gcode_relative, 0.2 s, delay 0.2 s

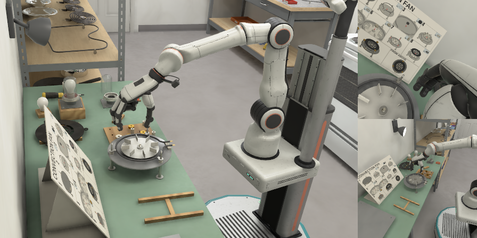R 626 -108 156, 4 1 -100, 98 -19 3, 81, tips 22 15 177, 34 120 178, 9 115 178, -14 57 94, -30 55 85. Base. Camera 1146 1112 919, -44 -76 -48, -88 47 8

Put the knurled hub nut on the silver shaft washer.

G91 G1 X0.1 Y-15.5 Z0.0 A0.2 B0.3 C-7.1 S48.7
M100 (thumb) 0.0 5.6 0.0
M100 (index) 0.0 -8.1 0.0
M100 (middle) 0.0 -6.8 0.0
